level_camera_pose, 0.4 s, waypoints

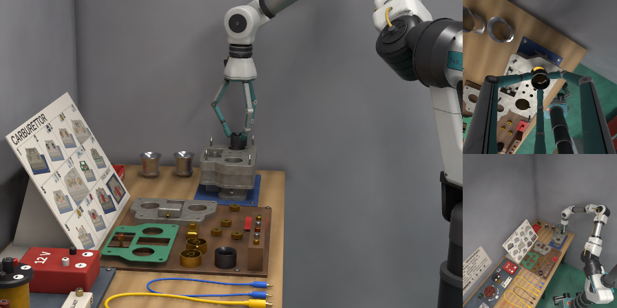R 30 514 1946, 0 100 0, 99 0 -11, 38, tips 0 -24 199, 22 14 199, -22 14 199. Base. Camera 644, 1 28 96, 100 -2 0
R507628736500600500599500489038t500500500i500500500m500500500 B500500500

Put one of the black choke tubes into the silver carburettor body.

R507629736500600500599500489023t500515496i479488493m521488493
